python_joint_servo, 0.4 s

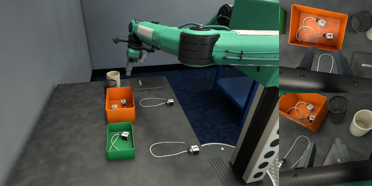R joints 1 55 6 124 -115 74 -4, 528 -376 203, 56 33 -76, 51 -86 0, 44. L joints 92 -10 -95 68 -102 81 74, 618 -206 227, 28 -2 -96, -9 -100 0, 44. Torso joints 686. Camera 722 623 636, -16 -82 -54, -98 20 -2
right.servo_j([0.025, 0.954, 0.109, 2.166, -2.000, 1.298, -0.064])
right.gripper.move(0.044)
left.servo_j([1.604, -0.181, -1.663, 1.183, -1.779, 1.413, 1.299])
left.gripper.move(0.044)
torso.move(0.686)

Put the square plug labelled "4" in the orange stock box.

finish()
